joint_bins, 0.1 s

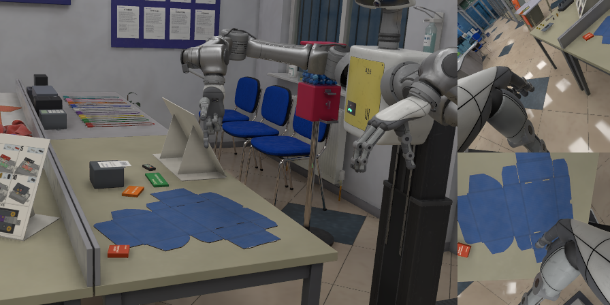R joints 87 48 -79 91 -78 68 -6, 623 -4 312, 31 75 -59, -30 -51 -81, 71, tips 9 -10 133, 17 108 136, 7 47 80, -11 43 72. L joints -26 67 56 134 83 -90 19, 366 567 369, 0 0 -100, -100 0 0, 104, tips 9 10 133, 25 -112 135, 7 -113 135, -11 -113 131. Torso joints 794. Base. Camera 984 1581 667, -26 -93 -25, -97 25 5

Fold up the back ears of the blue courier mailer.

128 131 124 121 143 119 161 175 128 128 128 128 128 128 128 128 128 128 128 128 128 128 128 128 128 128 128 255 128 128 128 128 128 128 128 128 128 128 128 128 128 128 128 128
